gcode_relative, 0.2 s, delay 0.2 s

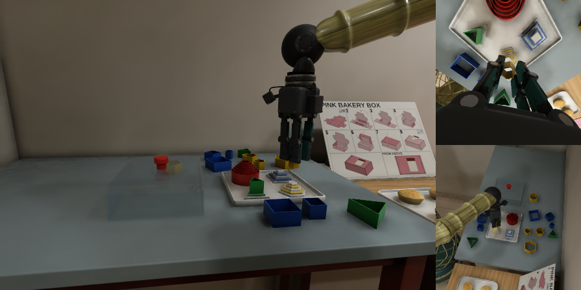R 626 -276 105, -1 -1 -100, 21 -98 1, 24. Camera 234 107 233, 88 -42 -21, -42 -91 1

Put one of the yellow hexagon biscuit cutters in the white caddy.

G91 G1 X0.5 Y0.8 Z-14.6 A0.0 B0.0 C0.0 S21.1
